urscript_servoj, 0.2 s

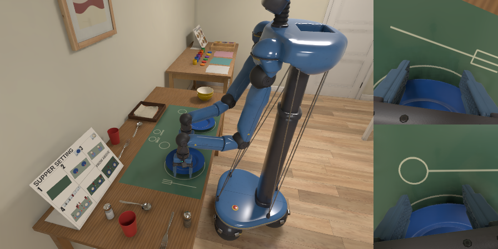R joints -46 32 60 -5 -96 -54, 457 147 798, 1 -12 -99, -98 -18 1, 77. L joints 24 3 102 -7 -103 -106, 414 393 800, -2 12 -99, 99 17 0, 76. Torso joints 675. Base. Camera 168 1216 1719, 22 -80 -56, -97 -26 -1
servoj([-0.8065, 0.5505, 1.0461, -0.0956, -1.6747, -0.9502]) # right
rq_move(47) # right
servoj([0.4214, 0.0449, 1.7804, -0.1173, -1.7892, -1.8499]) # left
rq_move(50) # left
set_torso([0.675])
set_base([0.000, 0.000, 0.0000])

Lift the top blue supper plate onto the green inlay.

servoj([-0.8126, 0.5552, 1.0419, -0.0784, -1.6548, -0.9441]) # right
rq_move(48) # right
servoj([0.4216, 0.0469, 1.7720, -0.0973, -1.7909, -1.8382]) # left
set_base([0.000, 0.000, -0.0002])
